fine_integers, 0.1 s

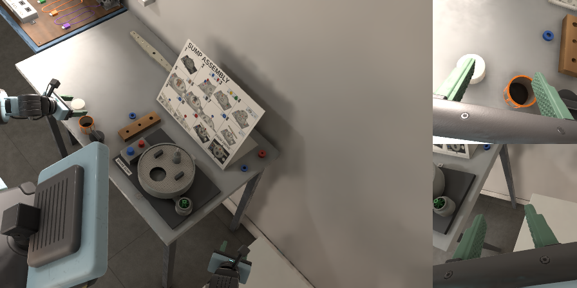R 562 -325 1038, 67 37 -64, 49 -87 1, 52. L 510 463 948, 75 5 -66, 5 -100 -1, 77. Base. Camera 142 -494 2271, 43 33 -84, 74 -66 12
56158,-32521,103759,-25824,-6854,-12067,5181,50990,46292,94799,-28268,-690,-12864,7667,0,0,0

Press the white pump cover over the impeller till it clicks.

56180,-32529,103746,-25835,-6851,-12061,5181,49634,50758,92404,-28146,-1012,-12706,7667,1,16,0
